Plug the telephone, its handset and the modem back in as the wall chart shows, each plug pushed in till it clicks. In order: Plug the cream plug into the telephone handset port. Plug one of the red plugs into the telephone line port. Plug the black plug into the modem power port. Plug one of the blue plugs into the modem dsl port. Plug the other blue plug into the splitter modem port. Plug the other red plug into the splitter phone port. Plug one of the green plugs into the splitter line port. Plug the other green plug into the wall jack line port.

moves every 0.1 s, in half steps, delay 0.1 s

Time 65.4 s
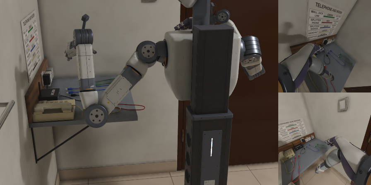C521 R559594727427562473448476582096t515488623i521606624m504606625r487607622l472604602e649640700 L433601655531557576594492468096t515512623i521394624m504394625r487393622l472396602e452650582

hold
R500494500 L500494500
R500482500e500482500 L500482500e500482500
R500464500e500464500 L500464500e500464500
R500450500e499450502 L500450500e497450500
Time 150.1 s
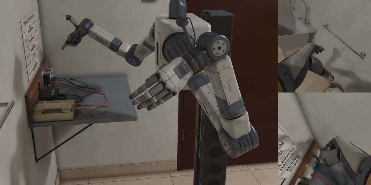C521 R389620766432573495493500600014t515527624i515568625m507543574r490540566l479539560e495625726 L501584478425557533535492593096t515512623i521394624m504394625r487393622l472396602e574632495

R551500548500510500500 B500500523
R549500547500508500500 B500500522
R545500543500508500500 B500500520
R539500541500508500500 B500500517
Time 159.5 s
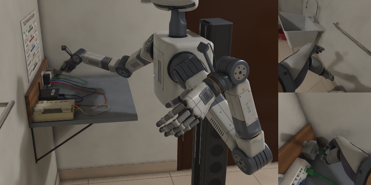C521 R373666783433573492488500599003t516534624i516558626m507544565r490542558l479541553e481639721 L516601473422557524524492597096t515512623i521394624m504394625r487393622l472396602e587649498

R493500499
R496500499
R494502498
R494502498m500500499l500501499
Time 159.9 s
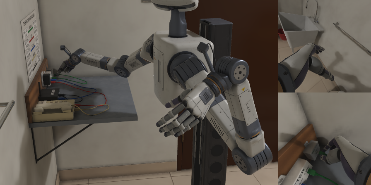C521 R372666783433573492488500599003t516533625i516558626m507545565r490543557l479541552e479639720 L516601473422557524524492597096t515512623i521394624m504394625r487393622l472396602e587649498

R493500496
R491500498t501510497
R491502498t502512497i502489497m500500499
Rt502513496i502488496r500500499
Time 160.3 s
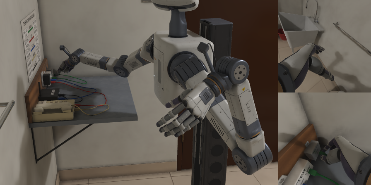C521 R371666783433573492488500599003t516534624i516558626m507545564r490543557l478542551e478638720 L516601473422557525524492597096t515512623i521394624m504394625r487393622l472396602e587649498

Rt503514496i503485495
Rt503515495i503483494
Rt503517494i503482493m500500499
hold
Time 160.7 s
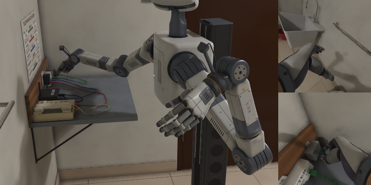C521 R371666783433574492488500599002t516535624i516558626m507545564r490543556l478542551e478638720 L516601473422557525524492597096t515512623i521394624m504394625r487393622l472396602e587649498

R494500495499502502500t504523491i504476489
R491502495499504502500t504525490i505475488
R487502494500504500500
R485504493500506500500
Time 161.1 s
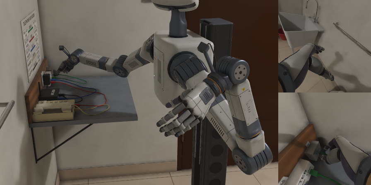C521 R370666782432573494491500600002t515535624i516557625m507545563r490543556l478542551e477638719 L516601473422557525525492597096t515512623i521394624m504394625r487393622l472396602e587649498

R482502493
R481504492
R478504492
R484506491500500500500
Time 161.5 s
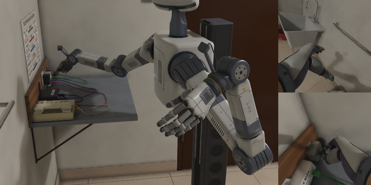C521 R369666782432573495493500600001t514536624i516558626m507545563r490543556l478542551e475637718 L516601473422557525525492597096t515512623i521394624m504394625r487393622l472396602e587649498

hold
R485506493
Rt507523490
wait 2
R494504498499496502500
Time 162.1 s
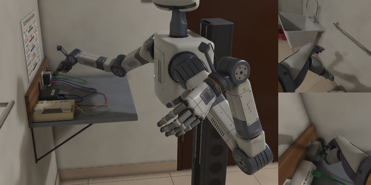C521 R369666782432574496493500600001t514536623i516559626m507545563r490543556l478542551e474637717 L516601473422557525525492597096t515512623i521394624m504394625r487393622l472396602e587649498

R502502501499492502500
R503502503
R504502501t505518494i504480492
Rt501506498i501493498
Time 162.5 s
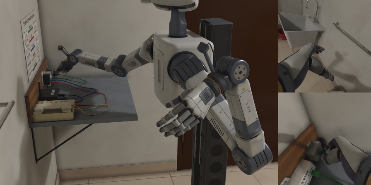C521 R369666782432573493490500599001t516536624i516558626m507545563r490543556l478542551e476637719 L516601473422557524524492597096t515512623i521394624m504394625r487393622l472396602e587649498

Rt498499500i499501500
Rt498497500i499503500
Rt499496500i499505500
Rt499492500i499508499m500499505r500499502l501498502
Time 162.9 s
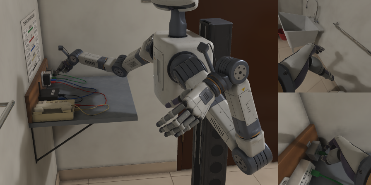C521 R369666782432573493490500599005t515533624i516561626m507545563r490543556l478542551e476638719 L516601473422557524524492597096t515512623i521394624m504394625r487393622l472396602e587649498

Rt500494500i499506499m500499504r500498506l501498503
Rm499499508r500499505l500498506
R503494500t500494500i500505500r500499503
R514476502t500483500i500516500m499501504r500500502l500500503
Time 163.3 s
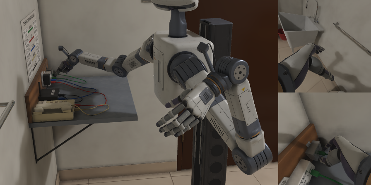C521 R369666782432573493490500599015t515526624i515568625m506543570r490541561l479539556e476638719 L516601473422557524524492597096t515512623i521394624m504394625r487393622l472396602e587649498

R530456505t500472500i500526500m500500502r500500502l500500502
R553446506t500468499i500531499m500500502r500500502e561504536
R571444506500500500500m500500502r500500502l500500502
R581446506500502500500t500489498r500500502
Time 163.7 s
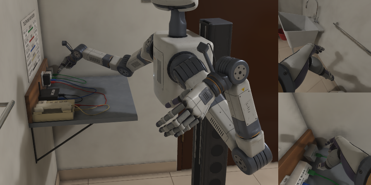C521 R377658783432573493490500600064t515494624i515601625m506543573r490541564l478539559e483639723 L516601473422557525524492597096t515512623i521394624m504394625r487393622l472396602e587649498

R584446506i500502499
R584448506
R586446507500502500500
R580450508i500503499r500499501
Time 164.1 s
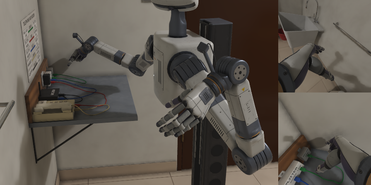C521 R394647784432573494491500600070t515488623i515602625m506544574r490541565l478539560e499640729 L516601473422557524524492597096t515512623i521394624m504394625r487393622l472396602e587649498

R571456506
R556468506498500499500
R541478504
R521488503
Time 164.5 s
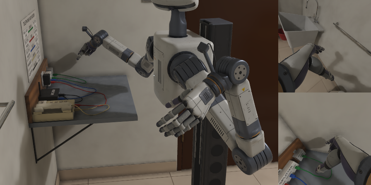C521 R407638785432573495492500600071t515488623i515604624m506544574r490540566l478539560e508643730 L516601473422557524524492597096t515512623i521394624m504394625r487393622l472396602e587649498

hold
hold
hold
hold
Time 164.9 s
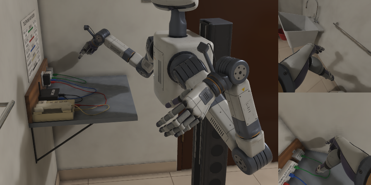C521 R409638786432573495492500600071t515488623i515604624m506544574r490540566l478539560e509643730 L516601473422557524524492597096t515512623i521394624m504394625r487393622l472396602e587649498

hold
hold
hold
hold
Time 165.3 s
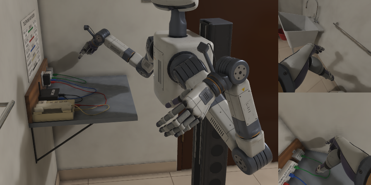C521 R409638786432573495492500600071t515488623i515604624m506544574r490540566l478539560e509643730 L516601473422557524524492597096t515512623i521394624m504394625r487393622l472396602e587649498

hold
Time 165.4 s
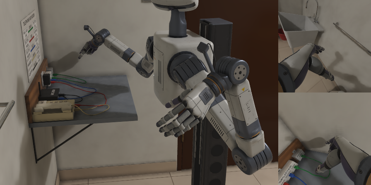C521 R409638786432573495492500600071t515488623i515604624m506544574r490540566l478539560e509643730 L516601473422557524524492597096t515512623i521394624m504394625r487393622l472396602e587649498

hold
hold
hold
hold
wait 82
done
